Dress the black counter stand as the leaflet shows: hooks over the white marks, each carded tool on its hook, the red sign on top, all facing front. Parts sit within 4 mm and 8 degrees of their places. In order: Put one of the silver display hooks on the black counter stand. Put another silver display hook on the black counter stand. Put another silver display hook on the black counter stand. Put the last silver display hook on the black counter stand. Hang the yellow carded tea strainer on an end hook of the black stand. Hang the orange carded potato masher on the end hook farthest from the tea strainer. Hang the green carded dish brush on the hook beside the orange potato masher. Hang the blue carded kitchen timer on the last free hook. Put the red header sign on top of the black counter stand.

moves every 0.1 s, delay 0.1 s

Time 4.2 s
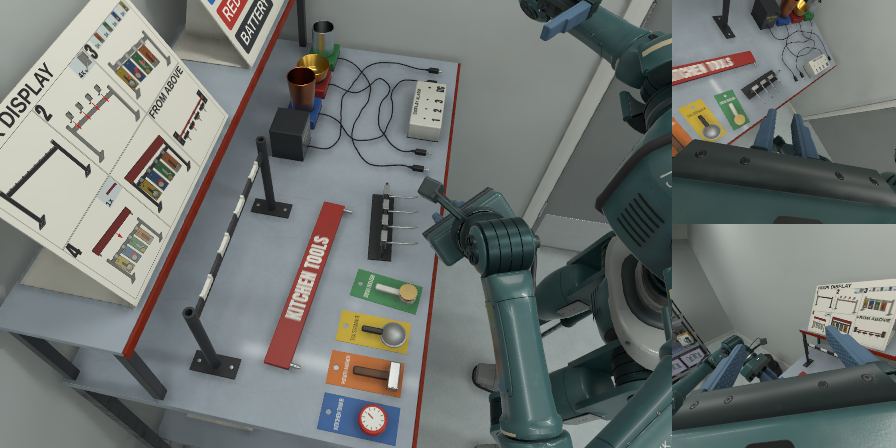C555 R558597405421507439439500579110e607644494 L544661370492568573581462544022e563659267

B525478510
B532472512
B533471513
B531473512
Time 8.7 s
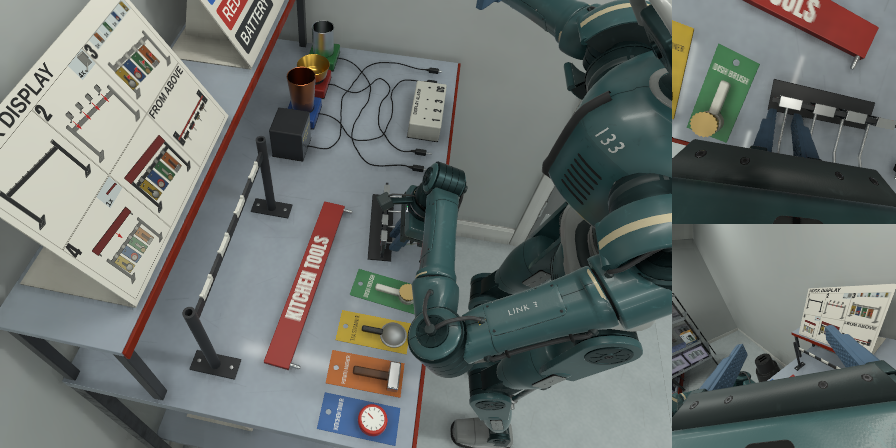C555 R540597421424507435435500576110e584644513 L532731402468595503510500600022e542681326

L500505500
L500502500
hold
L500500500500500500478
hold
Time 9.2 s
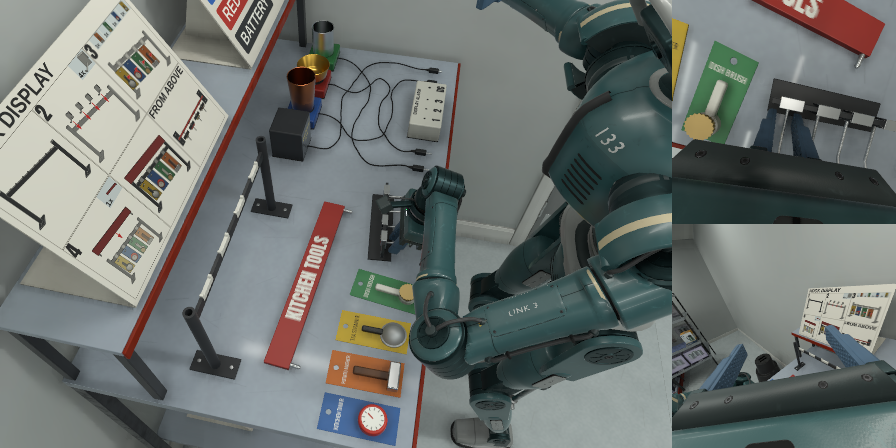C555 R540597421424507435435500576110e584644513 L532733402468595503510500600022e542682326

hold
hold
hold
hold
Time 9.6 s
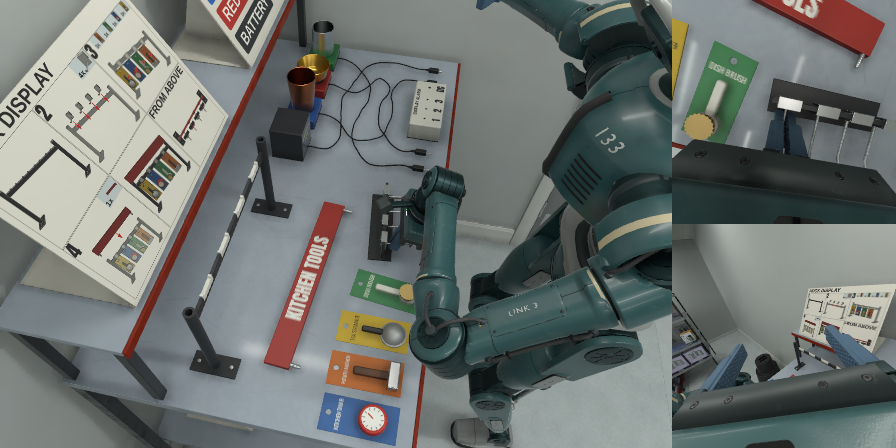C555 R540597421424507435435500576110e584644513 L532733402468595503510500600003e542682326

hold
L500498500
L500495500
L500491500
L500487500
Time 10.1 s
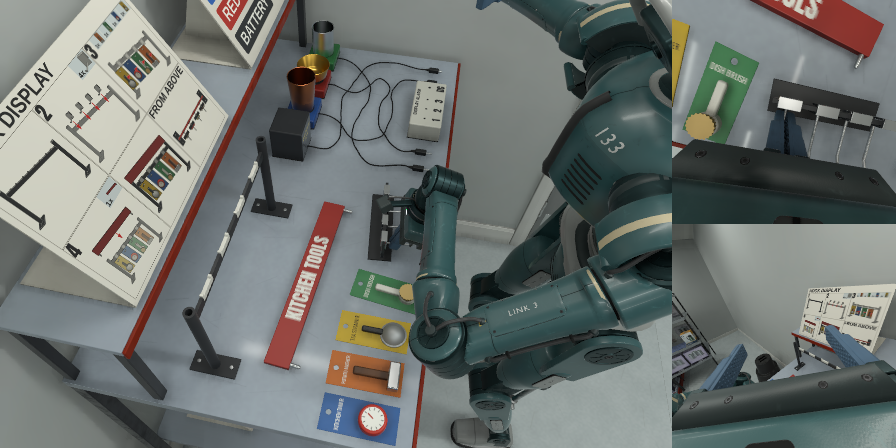C555 R540597421424507435435500576110e584644513 L532732402468595503510500600003e542681326

L497482499
L493479496
L485478492
L476478487499501500500
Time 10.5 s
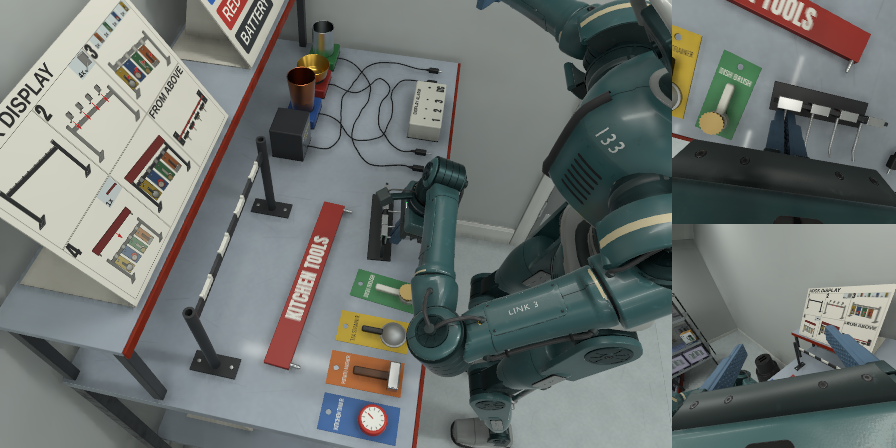C555 R540597421424507435435500576110e584644513 L531725401468595503510500600003e541679326

L467480481499502500500
L461482478e496480477
L457483475500502500500e497479476
L456483474499502500500
